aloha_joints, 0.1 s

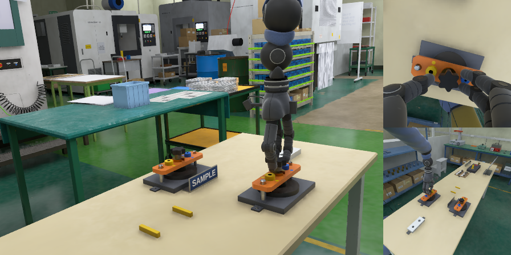R joints 115 31 -124 119 -62 8 -69, 658 -139 102, 0 0 -100, -47 -88 0, 50, tips 0 -37 177, 15 36 178, -15 35 178. Torso joints 681. Base. Camera 833 729 417, 5 -97 -25, -100 -3 -6
[2.000, 0.548, -2.169, 2.076, -1.081, 0.148, -1.198, 0.33, 0.000, -0.037, 0.177, 0.015, 0.036, 0.178, -0.015, 0.035, 0.178, 0.681, 0.000, 0.000, 0.000]

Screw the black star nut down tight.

[2.023, 0.533, -2.203, 2.080, -1.051, 0.158, -1.624, 0.33, 0.000, -0.037, 0.177, 0.015, 0.036, 0.178, -0.015, 0.035, 0.178, 0.681, 0.000, 0.000, 0.000]
